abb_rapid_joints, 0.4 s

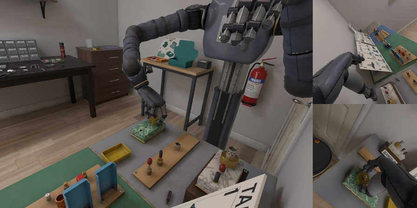R joints 67 39 -90 86 108 -54 -67, 492 -107 60, 0 0 -100, -18 98 0, 34, tips 14 22 124, 24 71 125, 6 71 125, -10 41 57, -22 42 52. L joints 58 13 -19 105 17 -111 23, 609 164 388, 17 0 -99, -99 0 -17, 96, tips 15 12 123, 21 -106 124, 4 -106 125, -13 -107 122, -28 -104 102. Torso joints 803. Camera 940 250 404, -71 -56 -44, -64 76 7
T_ROB_R: MoveAbsJ [66.6,39.1,-90.2,85.6,107.8,-54.4,-67.2], vmax, fine, tool0;
T_ROB_R: g_MoveTo 33.7;
T_ROB_R: Set_thumb [14.3,22.1,124.2];
T_ROB_R: Set_index [23.6,70.8,125.1];
T_ROB_R: Set_middle [5.9,70.8,125.1];
T_ROB_R: Set_ring [-9.6,41.0,56.9];
T_ROB_R: Set_little [-21.6,41.6,51.8];
T_ROB_L: MoveAbsJ [57.9,12.9,-19.4,105.4,16.7,-111.1,23.5], vmax, fine, tool0;
T_ROB_L: g_MoveTo 96.0;
T_ROB_L: Set_thumb [15.1,12.0,123.1];
T_ROB_L: Set_index [21.1,-105.6,124.2];
T_ROB_L: Set_middle [4.0,-106.2,125.3];
T_ROB_L: Set_ring [-12.5,-106.9,121.5];
T_ROB_L: Set_little [-28.2,-104.4,102.2];
Set_torso [803.2];

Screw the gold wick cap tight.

T_ROB_R: MoveAbsJ [68.4,45.8,-96.9,100.6,77.5,-34.9,-11.7], vmax, fine, tool0;
T_ROB_R: g_MoveTo 19.1;
T_ROB_R: Set_thumb [16.8,43.5,119.0];
T_ROB_R: Set_index [22.0,59.5,122.3];
T_ROB_R: Set_middle [5.9,61.7,122.6];
T_ROB_R: Set_ring [-10.6,42.0,55.9];
T_ROB_R: Set_little [-21.6,41.6,50.8];
